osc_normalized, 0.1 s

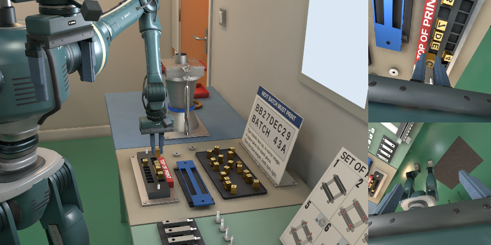R 369 -192 520, 0 0 -100, 0 -100 0, 110. L 177 426 85, 0 1 -100, -76 -65 -1, 15. Base. Camera 887 -753 749, -42 82 -38, 89 46 0

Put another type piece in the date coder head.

[0.000, 0.000, 0.000, 0.000, 0.000, 0.000, -1.00, -0.007, -0.003, -0.041, 0.001, -0.001, -0.004, 1.00, 0.000, 0.000, 0.000]
